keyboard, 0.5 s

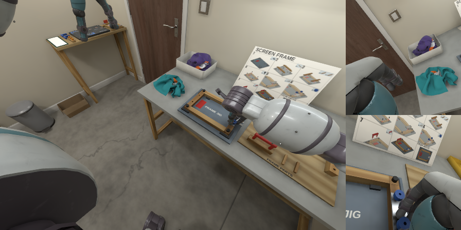R 333 537 382, -1 100 2, 93 0 36, 18, tips 20 39 153, 34 77 154, 9 78 154. L -270 156 527, 0 100 0, -46 0 -89, 119, tips 21 13 152, 30 -130 154, 6 -130 154. Base. Camera 601, 0 78 62, 100 0 0

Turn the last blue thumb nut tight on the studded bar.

R> e4 z6 thumb 0 -4 0 index 0 4 0 middle 0 3 0
